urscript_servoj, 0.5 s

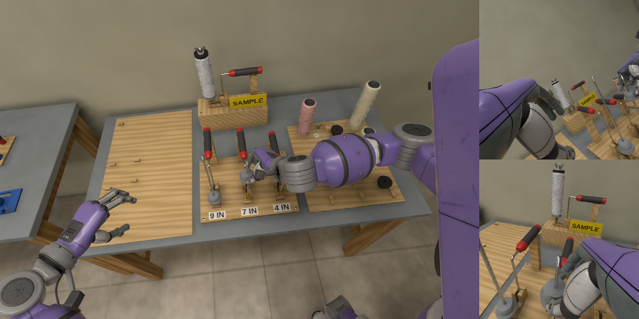R joints 88 29 -79 113 24 -85 117, 536 6 215, 23 43 -87, 89 -46 1, 19, tips 15 22 124, 15 69 125, 6 45 63, -10 42 56. L joints 54 55 -5 78 115 -71 -53, 550 335 313, 27 -53 -81, -58 58 -57, 51, tips 15 -14 124, 24 -80 125, 6 -79 125, -10 -40 66. Torso joints 449. Base. Camera 212 189 861, 49 -24 -84, -51 -86 -6
servoj([1.5327, 0.5081, -1.3704, 1.9783, 0.4166, -1.4752, 2.0425]) # right
rq_move(203) # right
set_thumb([0.015, 0.022, 0.124]) # right
set_index([0.015, 0.069, 0.125]) # right
set_middle([0.006, 0.045, 0.063]) # right
set_ring([-0.010, 0.042, 0.056]) # right
servoj([0.9452, 0.9551, -0.0811, 1.3535, 2.0046, -1.2335, -0.9288]) # left
rq_move(121) # left
set_thumb([0.015, -0.014, 0.124]) # left
set_index([0.024, -0.080, 0.125]) # left
set_middle([0.006, -0.079, 0.125]) # left
set_ring([-0.010, -0.040, 0.066]) # left
set_torso([0.449])
set_base([0.000, 0.000, 0.0000])

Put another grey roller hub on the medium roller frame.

servoj([1.3590, 0.3482, -1.4622, 1.7471, 0.1803, -1.5672, 2.3208]) # right
rq_move(243) # right
set_thumb([0.016, 0.034, 0.122]) # right
set_index([0.017, 0.058, 0.123]) # right
servoj([0.9436, 0.9545, -0.0810, 1.3539, 2.0047, -1.2330, -0.9290]) # left
set_base([0.000, 0.000, -0.0001])
